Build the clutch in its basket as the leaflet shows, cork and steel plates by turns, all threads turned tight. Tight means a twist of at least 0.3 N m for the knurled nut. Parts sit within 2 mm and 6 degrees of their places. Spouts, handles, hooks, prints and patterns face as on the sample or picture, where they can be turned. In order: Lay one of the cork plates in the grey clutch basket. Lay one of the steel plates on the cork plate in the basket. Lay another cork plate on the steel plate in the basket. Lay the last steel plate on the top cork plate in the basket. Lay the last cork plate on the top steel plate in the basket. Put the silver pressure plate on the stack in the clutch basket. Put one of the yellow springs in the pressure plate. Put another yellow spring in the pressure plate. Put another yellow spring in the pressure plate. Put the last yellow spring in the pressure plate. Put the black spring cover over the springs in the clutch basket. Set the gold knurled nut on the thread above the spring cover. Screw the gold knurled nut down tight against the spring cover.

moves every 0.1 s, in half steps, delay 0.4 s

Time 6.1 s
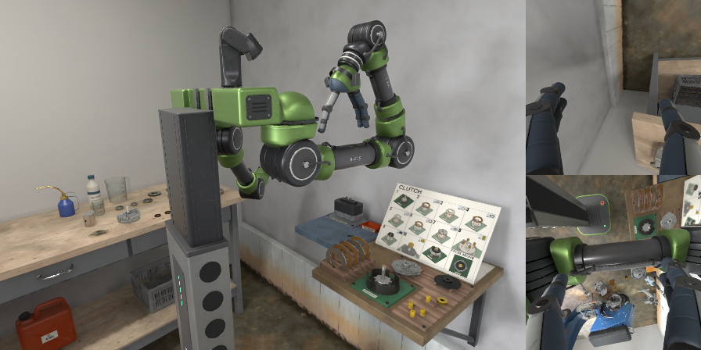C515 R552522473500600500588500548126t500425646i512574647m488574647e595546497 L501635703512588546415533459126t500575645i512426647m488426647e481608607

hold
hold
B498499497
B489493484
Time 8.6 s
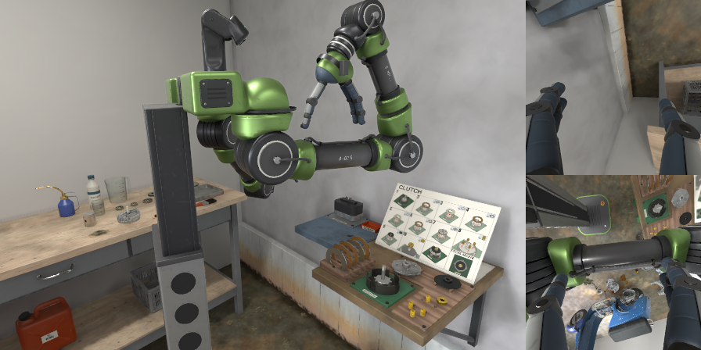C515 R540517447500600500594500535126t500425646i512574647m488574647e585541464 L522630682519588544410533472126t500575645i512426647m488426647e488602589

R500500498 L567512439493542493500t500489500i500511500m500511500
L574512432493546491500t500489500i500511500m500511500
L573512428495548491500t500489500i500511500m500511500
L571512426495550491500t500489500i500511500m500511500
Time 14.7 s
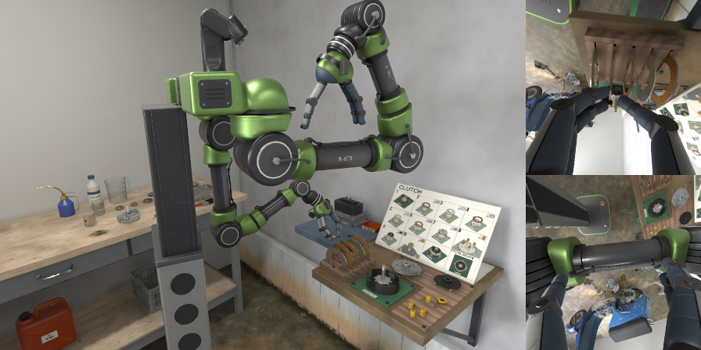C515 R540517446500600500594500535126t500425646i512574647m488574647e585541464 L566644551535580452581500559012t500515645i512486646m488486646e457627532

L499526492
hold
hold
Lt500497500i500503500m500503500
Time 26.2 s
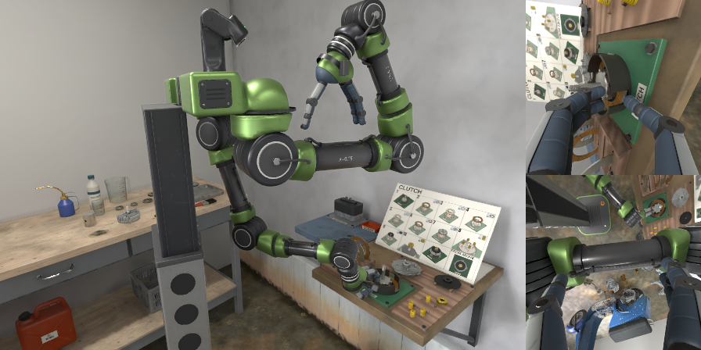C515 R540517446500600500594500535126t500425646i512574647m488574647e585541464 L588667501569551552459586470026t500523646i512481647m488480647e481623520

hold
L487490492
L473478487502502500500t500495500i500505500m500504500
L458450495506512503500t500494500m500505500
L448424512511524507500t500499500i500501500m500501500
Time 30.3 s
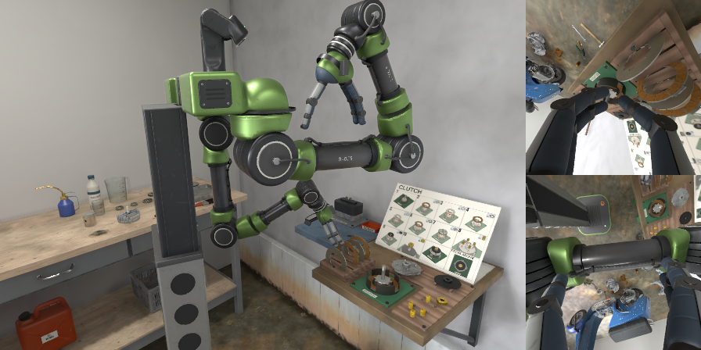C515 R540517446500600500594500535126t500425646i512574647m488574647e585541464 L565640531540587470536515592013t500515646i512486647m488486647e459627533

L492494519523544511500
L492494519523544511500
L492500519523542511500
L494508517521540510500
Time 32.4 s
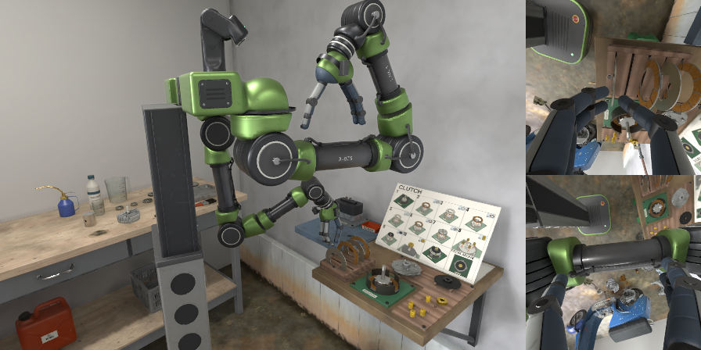C515 R540517446500600500594500535126t500425646i512574647m488574647e585541464 L562644539511598484581500558013t500515646i512486647m488486647e463627533

hold
hold
L498502500
L498500500t500495500i500504500m500504500
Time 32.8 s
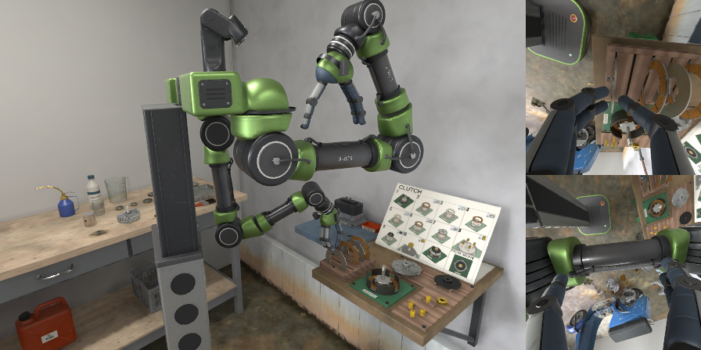C515 R540517446500600500594500535126t500425646i512574647m488574647e585541464 L562650538512598485581499558013t500515646i512486647m488486647e460627533

Lt500494500i500505500m500505500
Lt500494500i500505500m500505500
Lt500494500i500506500m500505500
Lt500495500i500506500m500505500
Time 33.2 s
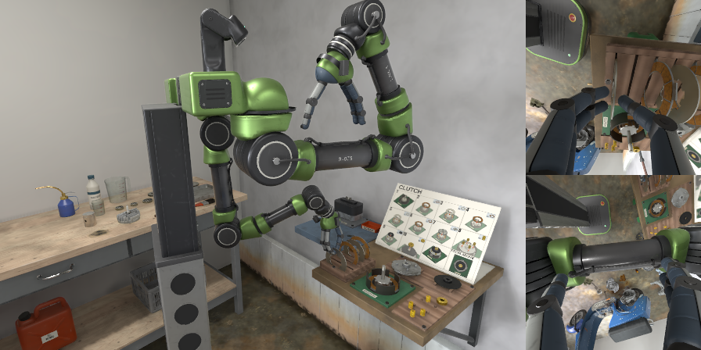C515 R540517446500600500594500535126t500425646i512574647m488574647e585541464 L562652538512598485581499558012t500515646i512486647m488486647e460627533

Lt500499500m500505500
Lt500487493i500509495m500509495
Lt500475484i500518489m500518490
Lt500467476i500525484m500524485
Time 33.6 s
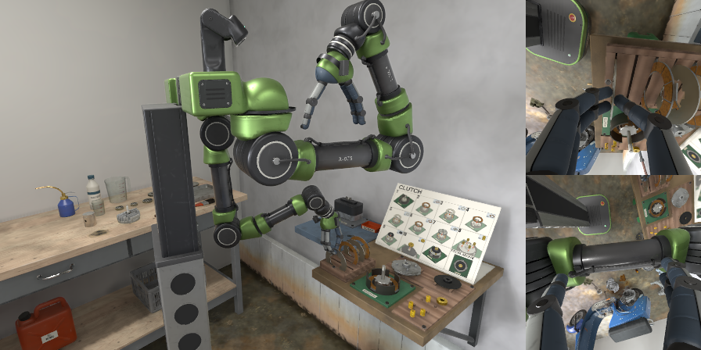C515 R540517446500600500594500535126t500425646i512574647m488574647e585541464 L562652538512598485581499558000t500508646i512491647m488491647e460627533

Lt500470479i500524486
Li500525486
L498488500
L498472500
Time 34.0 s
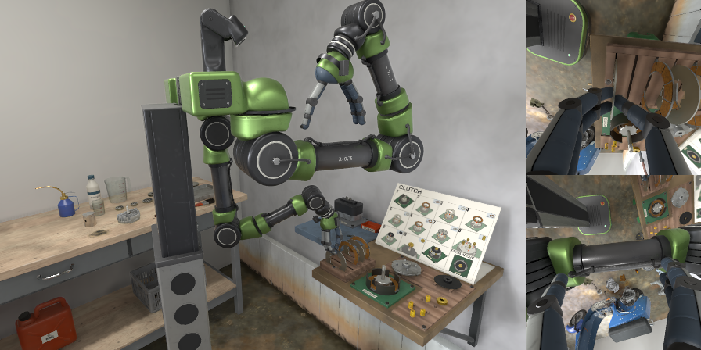C515 R540517446500600500594500535126t500425646i512574647m488574647e585541464 L562653538512598485581499558000t500506645i512493646m488493646e460627533

L500448498498500498500
L502426496496500498500
L505404489489500493500
L510384481480500486500
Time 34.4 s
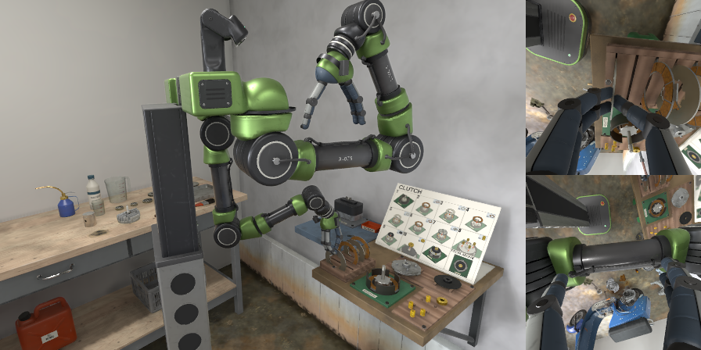C515 R540517446500600500594500535126t500425646i512574647m488574647e585541464 L562652538512598485581499558000t500506644i512493646m488493646e460627533

L515378474472496481500
L517388472468492478500
L519414474466484478500
L517446476466476480500
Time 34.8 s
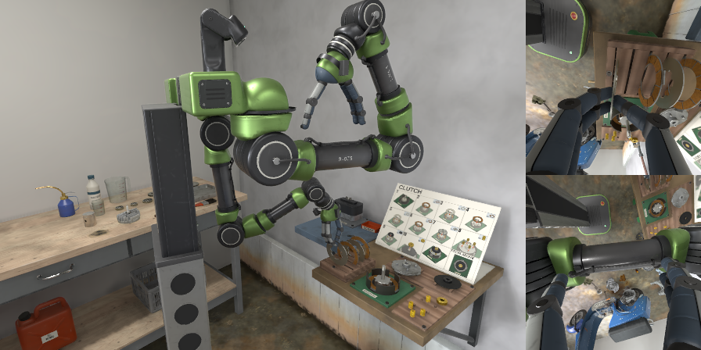C515 R540517446500600500594500535126t500425646i512574647m488574647e585541464 L563642537513598482581499559000t500505644i512493646m488493646e464627533

L514474480466470484500
L512494481465464486500
L512504483467462486500
L512510483467462486500
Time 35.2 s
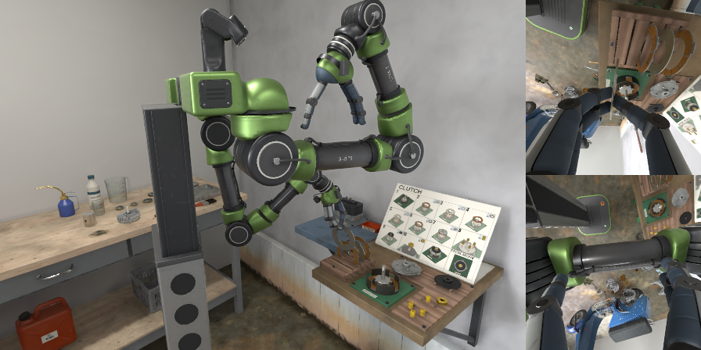C515 R540517446500600500594500535126t500425646i512574647m488574647e585541464 L567622532527590466578500563000t500505644i512493646m488493646e470626534

L512512483469462486500
L512512483469462488500
L512512483469462488500
L510512483467462488500
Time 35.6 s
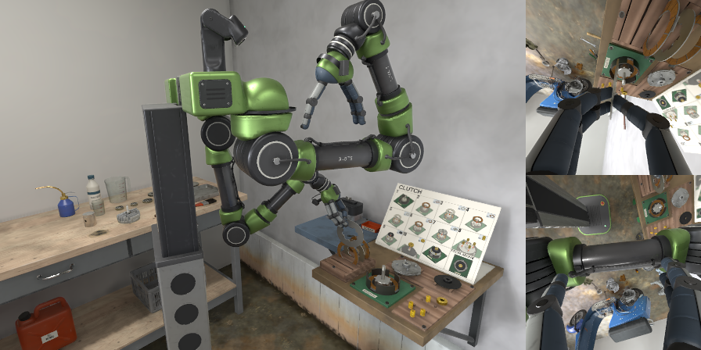C515 R540517446500600500594500535126t500425646i512574647m488574647e585541464 L570621529540581457566507575000t500505644i512493646m488493646e467627533

L510512481467462486500t500471481m500525485
L510512483467462486500
L512512483469462486500
L512512483469462488500
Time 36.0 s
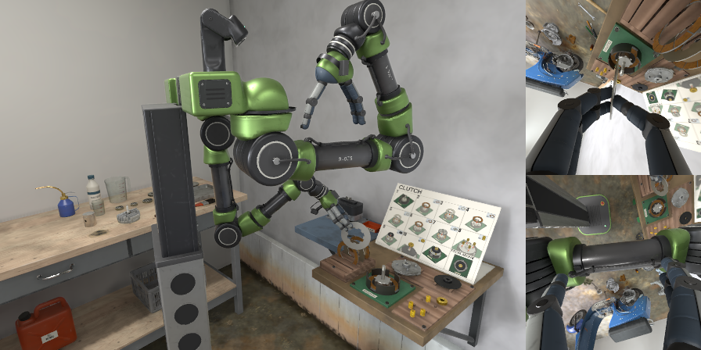C515 R540517446500600500594500535126t500425646i512574647m488574647e585541464 L573623526557568454547519586000t500505644i512493646m488493646e458627533

L512514481469460488500
L512512481467460488500
L512512481467462486500
L512512481467462486500
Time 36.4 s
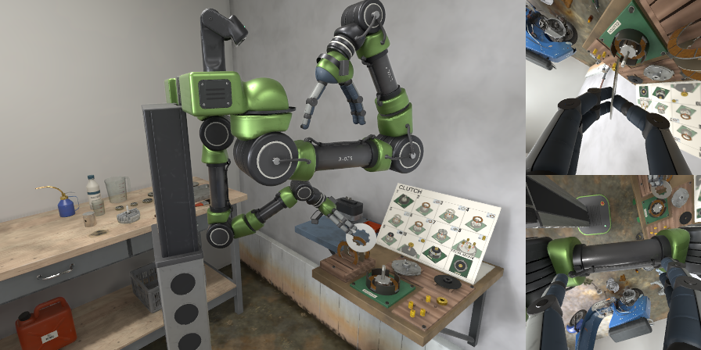C515 R540517446500600500594500535126t500425646i512574647m488574647e585541464 L575625524570557456532531590000t500505644i512493646m488493646e453627533

L512512481469462488500
L512512479469462488500
L512510479469462488500
L512512479467462486500
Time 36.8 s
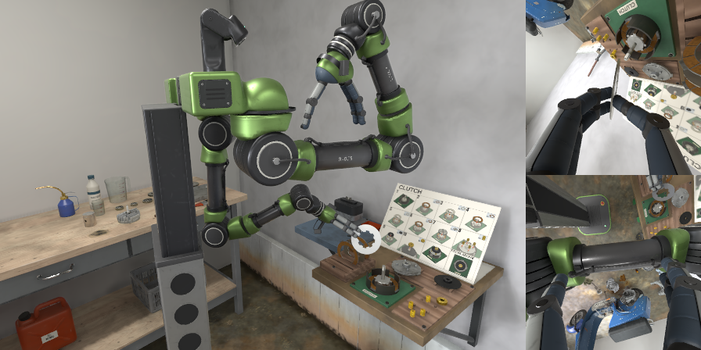C515 R540517446500600500594500535126t500425646i512574647m488574647e585541464 L578627521582544464514545588000t500505644i512493646m488493646e449627534

L512510481467462486500
L512512481467462488500
L514512482467462488500
L514512480469462488500
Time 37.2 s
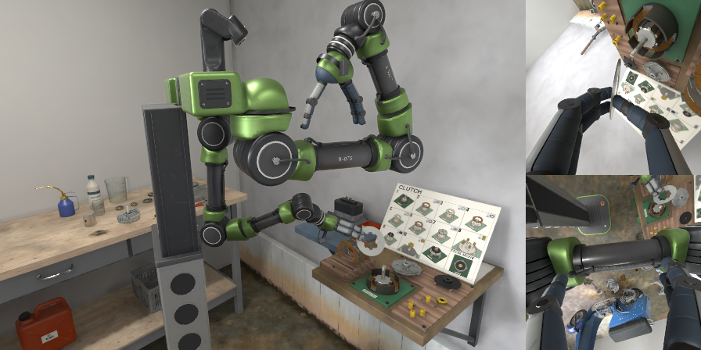C515 R540517446500600500594500535126t500425646i512574647m488574647e585541464 L580629518591533476499560580000t500505644i512493646m488493646e449627535

L514510480469460488500
L514510480469462488500
L514510480467462488500
L514510480467462488500
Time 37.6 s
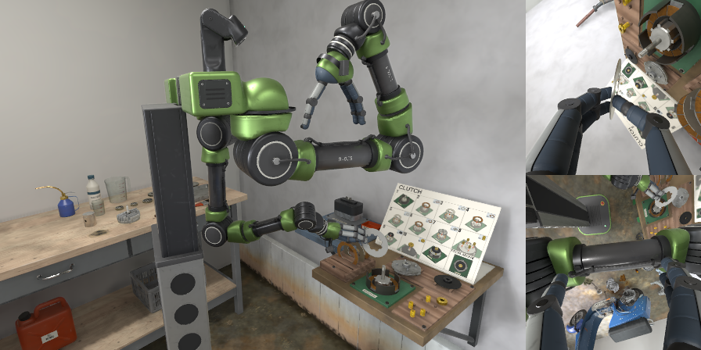C515 R540517446500600500594500535126t500425646i512574647m488574647e585541464 L583631515597522494486576564000t500505644i512493646m488493646e453627535

L514510480467462488500
L514510480469462488500
L514510482469462486500
L514510480469462486500
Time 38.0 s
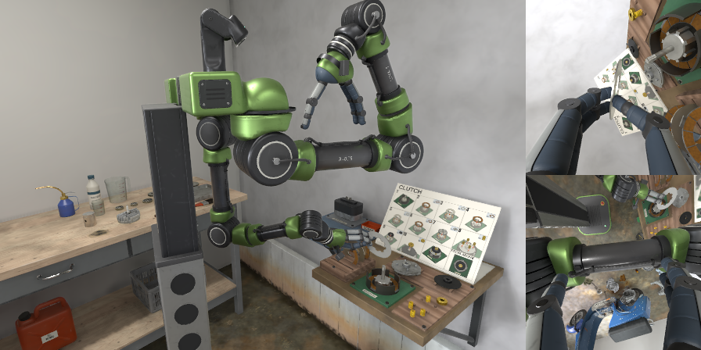C515 R540517446500600500594500535126t500425646i512574647m488574647e585541464 L586633512598517512480587545000t500505644i512493646m488493646e459627532

L514510482469462488500t500472481m500526484
L514510480467462488500
L516512482467462488500
L516518480469462488500
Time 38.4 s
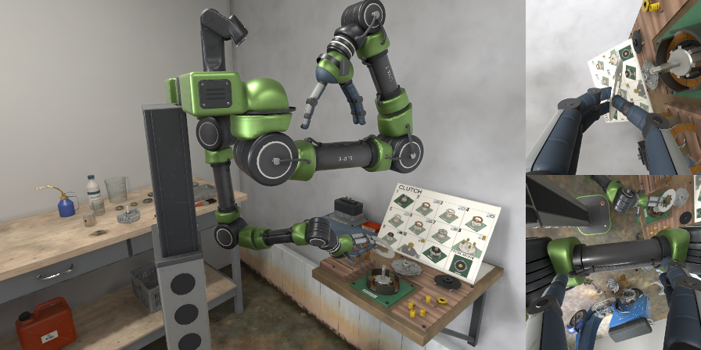C515 R540517446500600500594500535126t500425646i512574647m488574647e585541464 L589635509595514529478594527000t500505644i512493646m488493646e465627529

L512528483475468491500
L507536489483478494500
L500534496
hold
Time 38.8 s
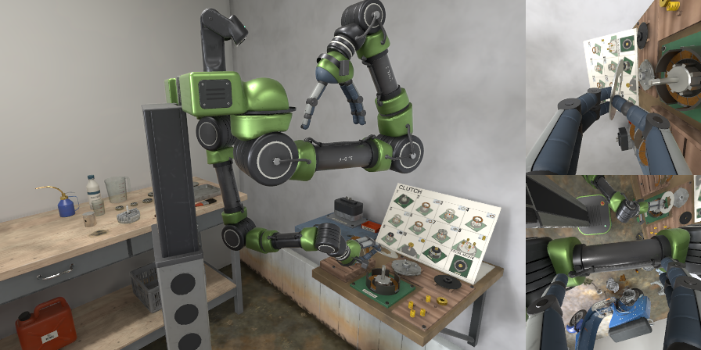C515 R540517446500600500594500535126t500425646i512574647m488574647e585541464 L591637507587514546481598505000t500505644i512493646m488493646e473626524

L498508502t500473482i500526485
hold
hold
L498498500
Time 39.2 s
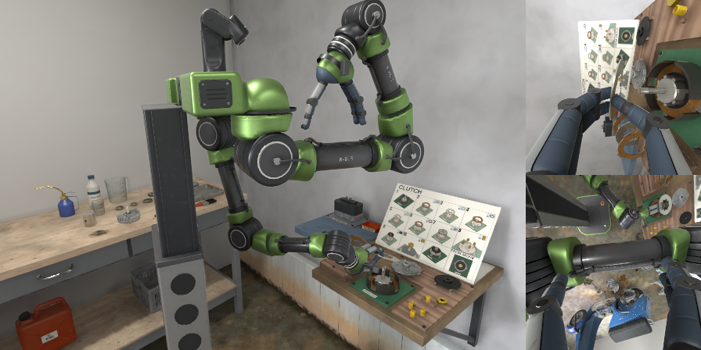C515 R540517446500600500594500535126t500425646i512574647m488574647e585541464 L593642505580517557486599491000t500505644i512493646m488493646e478624520

hold
hold
hold
hold
L498510500
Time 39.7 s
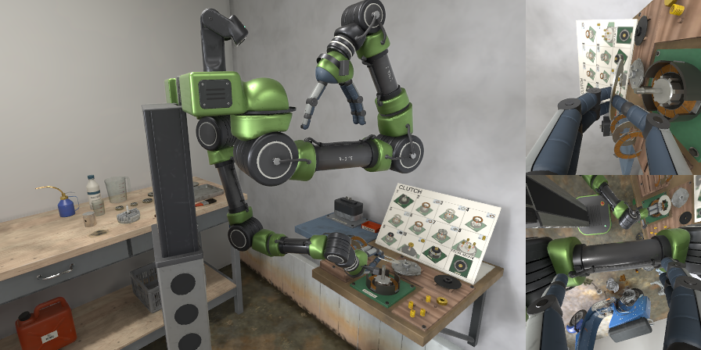C515 R540517446500600500594500535126t500425646i512574647m488574647e585541464 L593644505580517557486598490000t500505644i512493646m488493646e478624520

L498526502500498500500
L498548502
L498562502500496502500
L498562502
L498554500
L498542500
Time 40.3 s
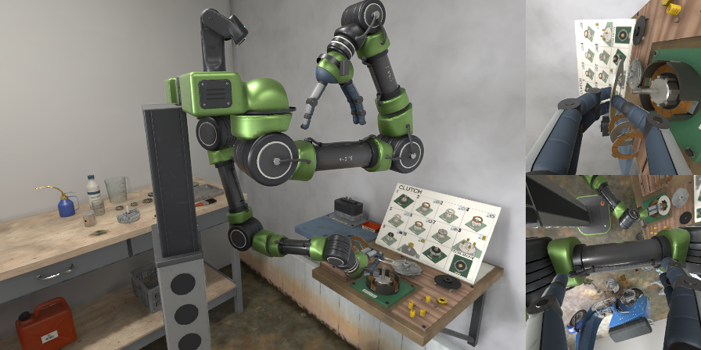C515 R540517446500600500594500535126t500425646i512574647m488574647e585541464 L593647505580517558486598490000t500505644i512493646m488493646e478624520

L498534500
L498528502498500500500
L496524502
L496522502
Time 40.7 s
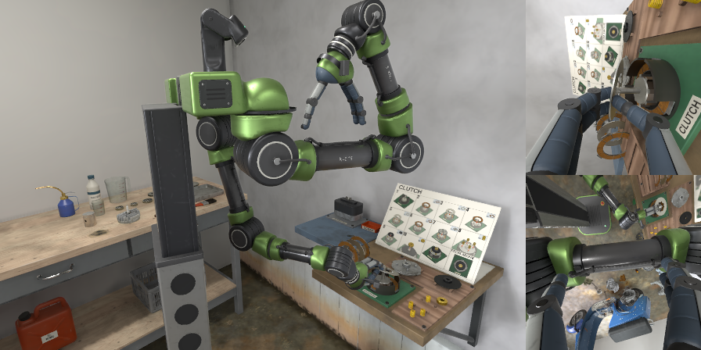C515 R540517446500600500594500535126t500425646i512574647m488574647e585541464 L593656505579518559485598490000t500505644i512493646m488493646e479624520

L498520500t500473483i500526484m500527483
L498514500
Lt500479488i500520489m500521488
L498500502498500504500t500493497i500507497m500507497
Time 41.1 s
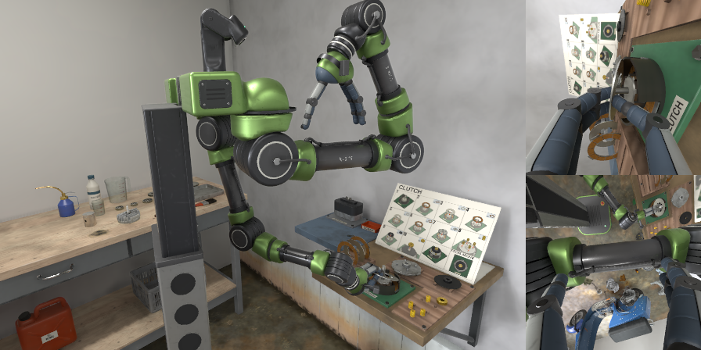C515 R540517446500600500594500535126t500425646i512574647m488574647e585541464 L593662505579519559485598489000t500505644i512493646m488493646e479624519

L498498502495500507500t500501500i500499500m500499500
L500496502490500513500t500502500i500498500m500498500
L500496502490500515500t500503500i500497500m500497500
L500496502488500515500t500503500i500496500m500496500
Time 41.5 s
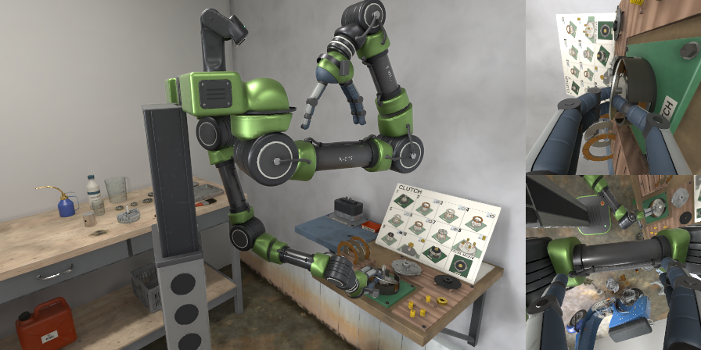C515 R540517446500600500594500535126t500425646i512574647m488574647e585541464 L593664505579519559485598489000t500506644i512493646m488493646e479624519

L500496502488500515500t500512500i500490500m500490500
L500498502488500515500t500514500i500491500m500491500
L500498502488500515500t500513500
L500502502488498515500t500508500
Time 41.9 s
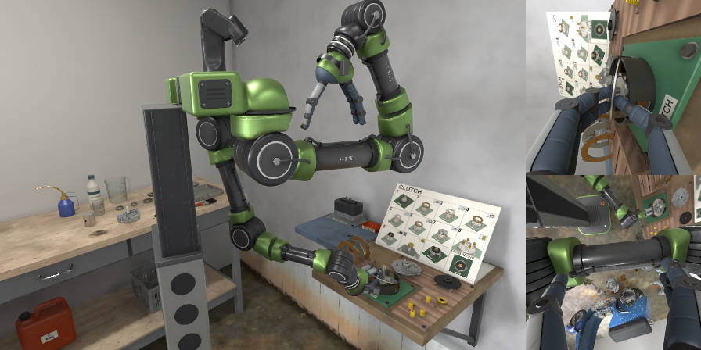C515 R540517446500600500594500535126t500425646i512574647m488574647e585541464 L594664505577528558477596484004t500510645i512489646m488489646e480623519

L500502502488500517500
L498504500488500517500t500500499i500499500m500499500
L496504500490500515500t500497500
L491504495491500511500t500496500
